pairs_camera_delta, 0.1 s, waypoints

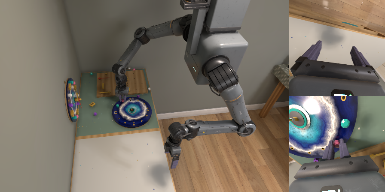R -168 28 1641, -2 70 71, -99 -9 6, 21. L 142 344 1159, -9 83 56, 23 56 -80, 94. Base. Camera 1233, 3 -70 -71

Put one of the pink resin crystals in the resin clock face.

R: position x=+1 y=+4 z=+4 rotation rx=-0.2 ry=+0.1 rz=+0.3 grip=-21 | L: position x=+0 y=+0 z=+0 rotation rx=+0.2 ry=+0.2 rz=+0.8
